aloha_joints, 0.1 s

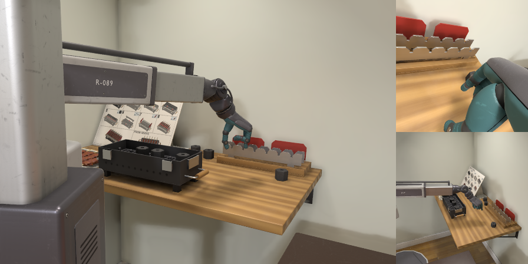R joints 34 84 192 -18 -50 49, 692 -456 122, 18 7 -98, 32 -95 -1, 32, tips 15 12 122, 15 83 123, 6 36 87, -8 32 78, -18 32 70. Torso joints 682. Base. Camera -587 -400 427, 98 6 -20, 7 -100 3
[0.587, 1.470, 0.192, -0.317, -0.877, 0.852, 0.34, 0.015, 0.012, 0.122, 0.015, 0.083, 0.123, 0.006, 0.036, 0.087, -0.008, 0.032, 0.078, -0.018, 0.032, 0.070, 0.682, 0.000, 0.000, 0.000]

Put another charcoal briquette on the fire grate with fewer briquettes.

[0.638, 1.458, 0.222, -0.308, -0.840, 0.866, 0.34, 0.015, 0.013, 0.122, 0.015, 0.083, 0.123, 0.006, 0.035, 0.086, -0.008, 0.031, 0.077, -0.018, 0.032, 0.070, 0.682, 0.000, 0.000, 0.000]
